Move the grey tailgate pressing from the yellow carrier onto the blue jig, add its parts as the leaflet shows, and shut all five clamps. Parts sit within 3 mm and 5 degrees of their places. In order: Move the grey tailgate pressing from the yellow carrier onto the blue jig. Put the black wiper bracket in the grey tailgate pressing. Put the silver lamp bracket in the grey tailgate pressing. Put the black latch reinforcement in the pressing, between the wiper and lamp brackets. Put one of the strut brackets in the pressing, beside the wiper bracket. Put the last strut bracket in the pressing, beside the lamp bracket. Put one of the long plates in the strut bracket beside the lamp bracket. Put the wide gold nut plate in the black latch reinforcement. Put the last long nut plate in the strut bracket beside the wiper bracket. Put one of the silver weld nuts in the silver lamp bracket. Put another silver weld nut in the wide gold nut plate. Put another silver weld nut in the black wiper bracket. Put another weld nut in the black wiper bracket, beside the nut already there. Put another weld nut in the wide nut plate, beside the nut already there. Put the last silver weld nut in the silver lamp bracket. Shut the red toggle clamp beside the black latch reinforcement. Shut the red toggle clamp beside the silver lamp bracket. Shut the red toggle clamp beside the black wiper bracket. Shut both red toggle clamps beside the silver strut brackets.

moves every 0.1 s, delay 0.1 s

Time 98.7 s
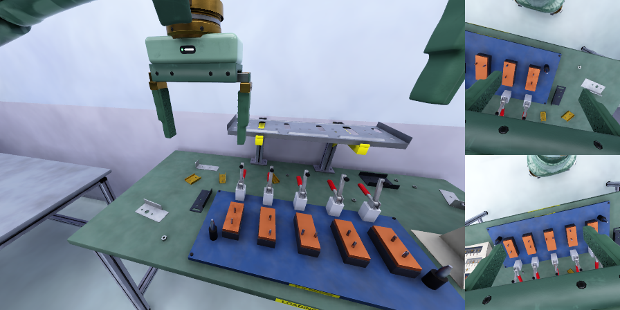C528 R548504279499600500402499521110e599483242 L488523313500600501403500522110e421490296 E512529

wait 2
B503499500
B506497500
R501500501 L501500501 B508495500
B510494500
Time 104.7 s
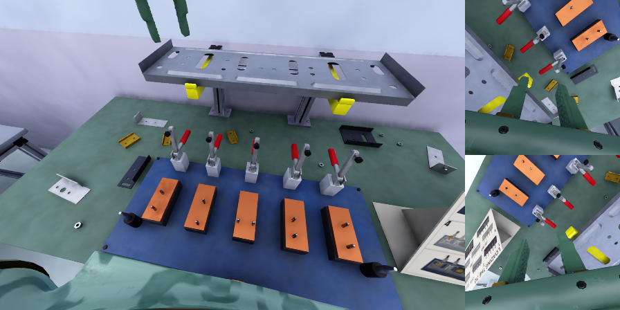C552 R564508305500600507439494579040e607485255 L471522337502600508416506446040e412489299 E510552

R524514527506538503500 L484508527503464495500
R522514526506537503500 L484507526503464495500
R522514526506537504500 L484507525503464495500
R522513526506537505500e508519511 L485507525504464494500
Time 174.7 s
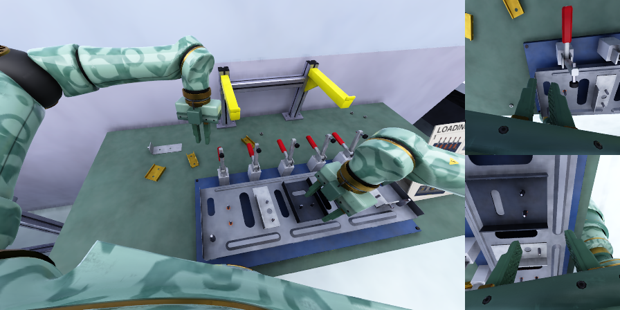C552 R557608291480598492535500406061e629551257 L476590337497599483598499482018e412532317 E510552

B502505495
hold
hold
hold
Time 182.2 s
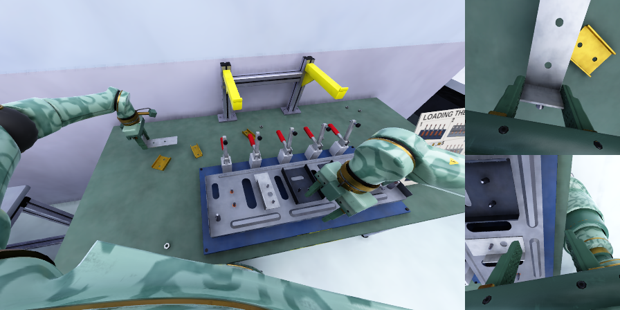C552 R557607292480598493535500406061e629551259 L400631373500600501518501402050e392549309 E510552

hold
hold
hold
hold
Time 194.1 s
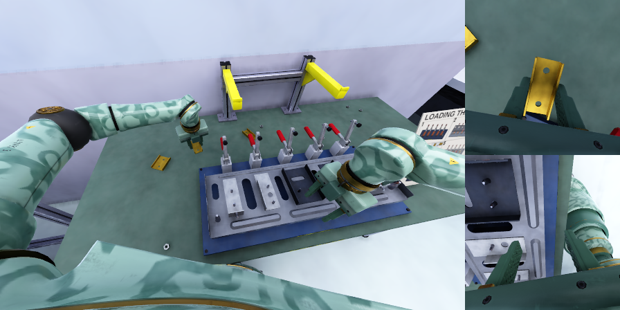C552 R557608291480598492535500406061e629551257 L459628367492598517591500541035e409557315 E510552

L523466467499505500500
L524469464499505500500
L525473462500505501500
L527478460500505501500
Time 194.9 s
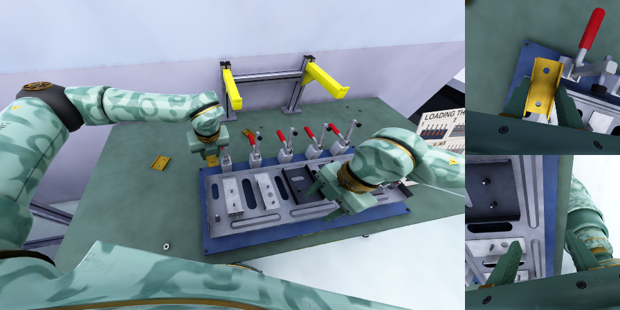C552 R557608291480598492535500406061e628551257 L481608335494598518596501527035e413546319 E510552

L529510457500505501500
L527517459500504500500
L525521462500504500500e532515503
L520520469500503500500e529507503
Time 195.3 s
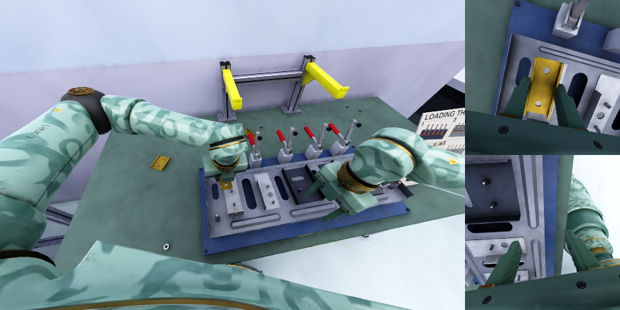C552 R557608291480598492535500406061e628551257 L493613316494598519598502520035e426550322 E510552

L514517478e522503502
L507510489499501499500
L502502496
L500499499
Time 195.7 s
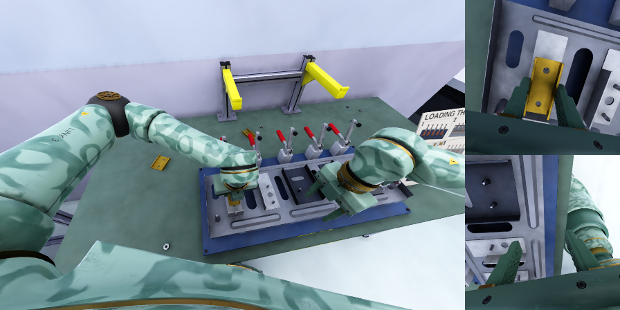C552 R557608291480598492535500406061e628551257 L499620309495598518598502518035e435553322 E510552

hold
L500500500
L500503500
L500506500501501501500
L500508500
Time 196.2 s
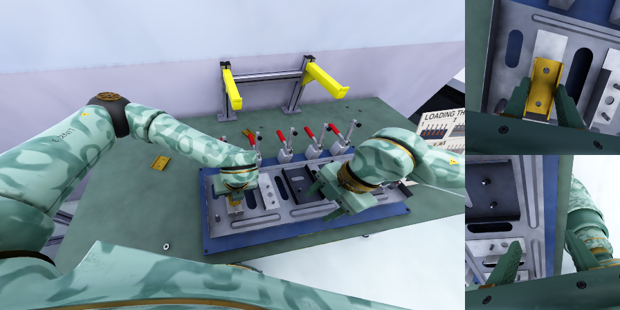C552 R557608291480598492535500406061e629551257 L499621309495598518598502518035e436554322 E510552

L500509500e501501500
L499509500e502499500
L499507500e502499500
L500507499e501501500
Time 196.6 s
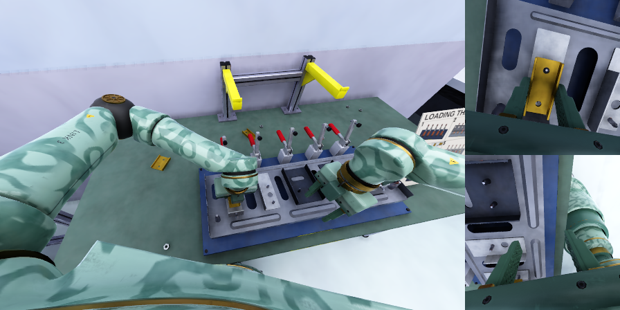C552 R557608291480598492535500406061e628551257 L499625309494598519599503517035e437554322 E510552

L500508499e500504499
L500508500e500505499
L499508500e500504499
L499505500
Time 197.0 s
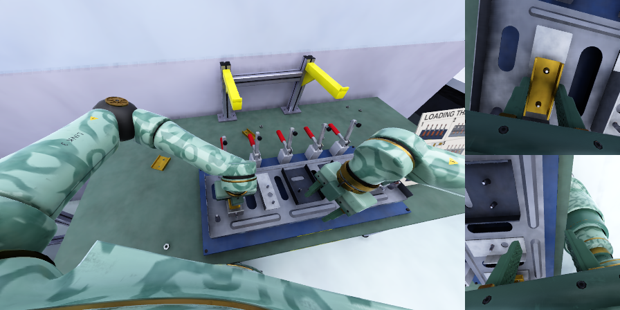C552 R557608291480598492535500406061e628551257 L499628309494598519599502517035e437556322 E510552

L499503500
hold
hold
hold
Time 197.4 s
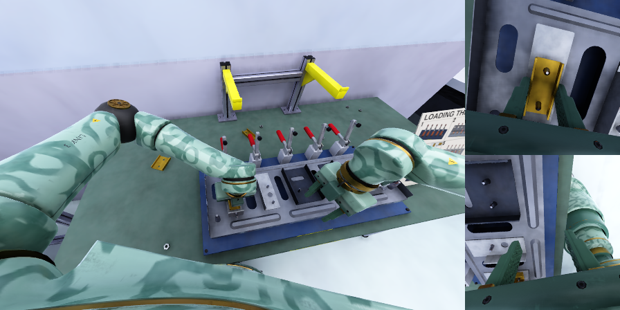C552 R557608291480598492535500406061e628551257 L499630309494598519599502517035e437557322 E510552

R512497498500500499500 L499500500500500500513
R526495495501500498500 L499499500
R538493493502500497500 L500494499
R545491492502500495500 L501487497
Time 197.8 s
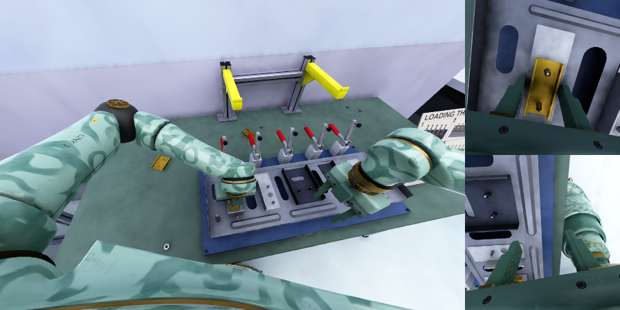C552 R565607290482598493535500406061e631549252 L499630309495598518599502517048e437557322 E510552

R548490491501500494500 L501479495
R549491492501500494500 L498474496
R549491492502500494500 L487475503501502500500
R549491492502500494500 L473480513501504500530
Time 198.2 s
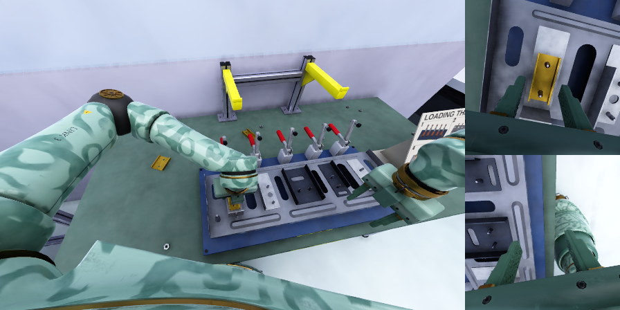C552 R589602286491600497536500407061e636541231 L497619308495598519599502516048e434549323 E510552

R549490492502500494500 L461490521501505499500
R547491492502500494500 L454499525501506499500
R539493493 L453505527502507500500
R529494495500500497500 L453507528503507500500
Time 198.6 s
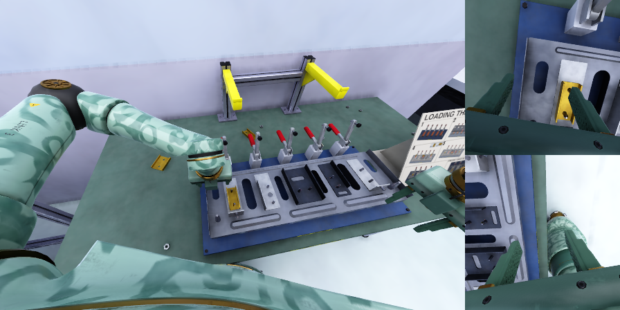C552 R607599283498600500536500407061e637538219 L481617317498598521600500508078e417545320 E510552

R516497497 L453508528503508499500
L453509528503508499500
L453511527503508500500
R500500500 L454511527503508500500e466496472
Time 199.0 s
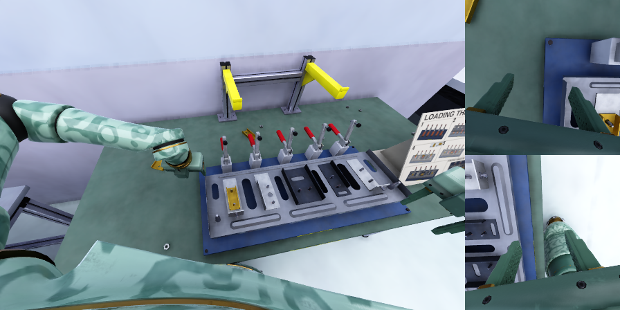C552 R613598282500600499536499407061e637537215 L460621329502597525600499496078e394544309 E510552

L455511527503508500500
L455512527503508500500
L454514526503508500500
L454514526503507499500
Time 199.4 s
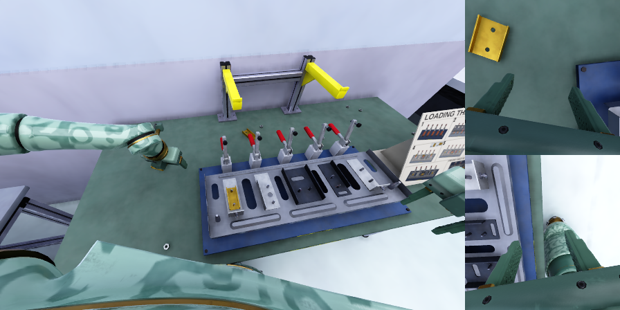C552 R613598282500600499536499407061e636537215 L440627341505596529598500483078e381543297 E510552

L455514526503506499500
L456515525503506500500
L464513521503505500500e496501494
L474510515502503500500e499499499
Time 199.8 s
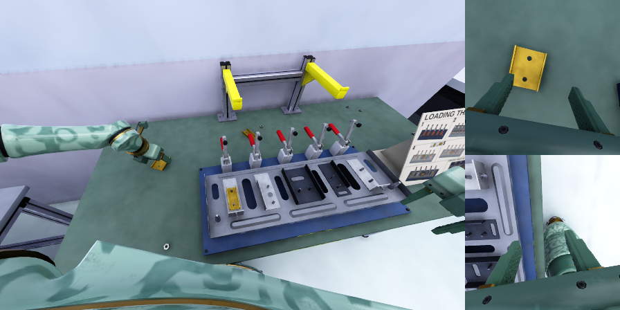C552 R613598282500600499536499407061e636537215 L421633352509594532596500473078e375544289 E510552

L486505508
hold
hold
hold
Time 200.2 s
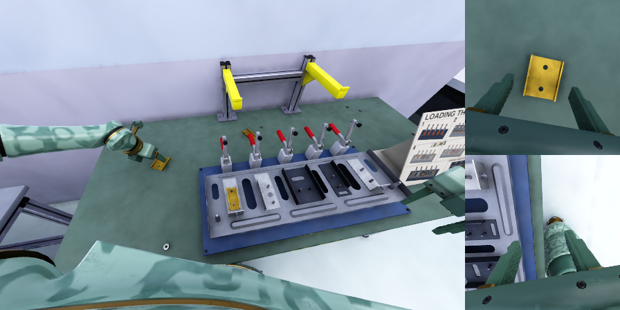C552 R613597282500600499536499407061e636537215 L415635355510594533596500471078e375544289 E510552

hold
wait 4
L502507500
L503515500
L503520503
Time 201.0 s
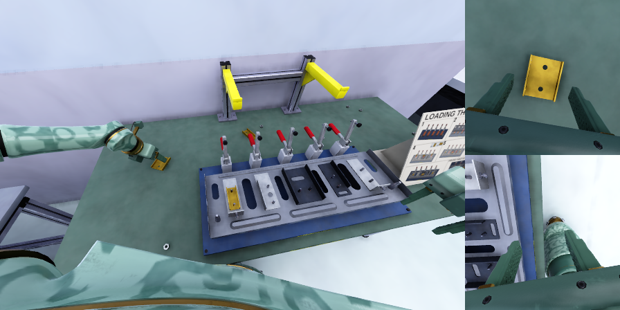C552 R613597282500600499536499407061e636537215 L416636355510594533596500471078e375545290 E510552

L503521506
L502517506
L501511503
L500505501
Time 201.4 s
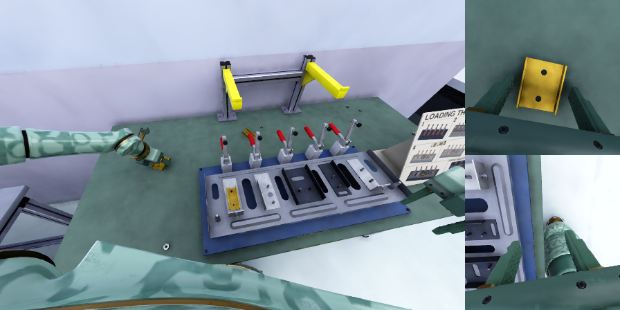C552 R613597282500600499536499407061e636537215 L417645357510594532596500471078e379549294 E510552

hold
hold
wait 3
L499499500
hold
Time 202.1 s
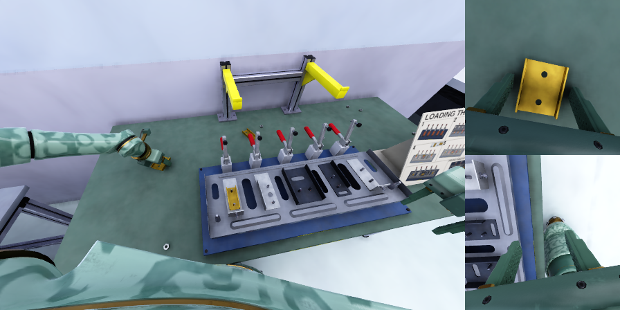C552 R613597282500600499536499407061e636537215 L417647358510594533596500471078e379549294 E510552

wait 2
L500500500500500500460
L500500500500500500460
L500499500500500500460
L500499500500500500490
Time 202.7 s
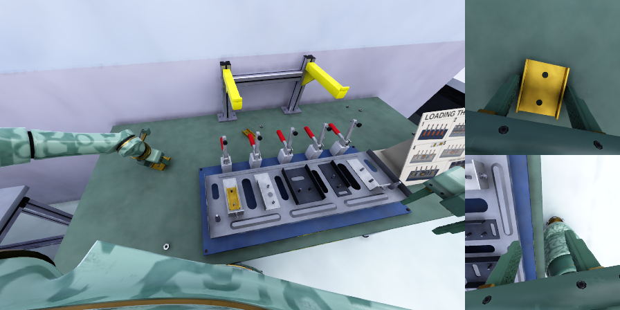C552 R613597282500600499536499407061e636537215 L417646358510594533596500471058e379549294 E510552

L500499500501500500490
L501499500501500500490
hold
hold
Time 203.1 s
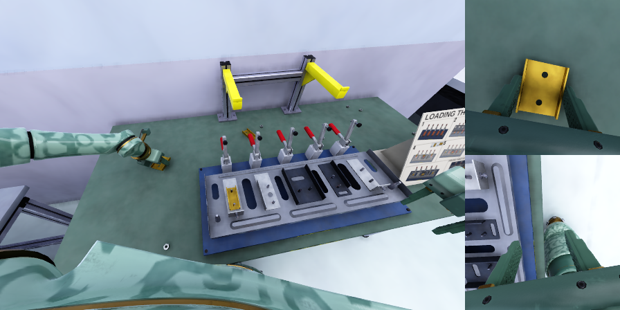C552 R613597282500600499536499407061e636537215 L417646358510594533596500471058e379550294 E510552

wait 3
L499496498
L499492497
L499488495
L500483493
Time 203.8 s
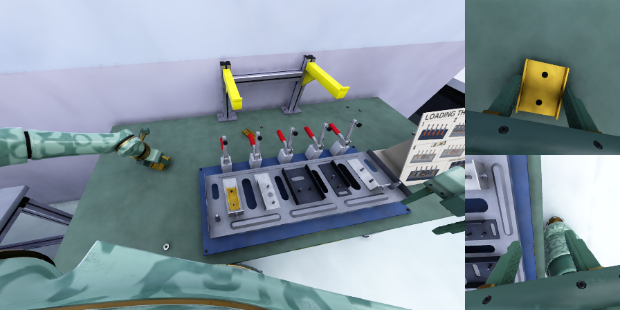C552 R613597282500600499536499407061e636537215 L417645357510594533596500471058e379549293 E510552

L508476487499502500500
L519471481499505500500
L529471477500507500500
L536474475500508500500e498491498
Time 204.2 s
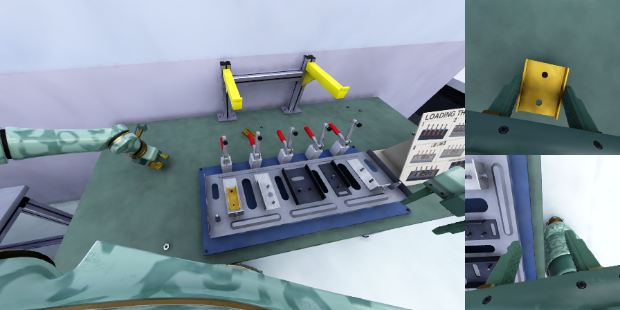C552 R613597282500600499536499407061e636537215 L422633351511594533594500467058e374544288 E510552

L540477475500509500500e502492504
L542478475499509500500e505495508
L543479475499510500500e508496512
L545480477500510499500e513496517
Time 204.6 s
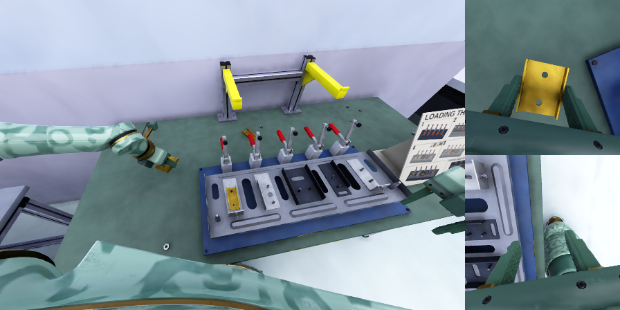C552 R613597282500600499536499407061e636537215 L437625341514594531590501456058e375542289 E510552

L546482478500511499500e516494521
L546483478499511500500
L546485478499512500500
L548485479500512499500
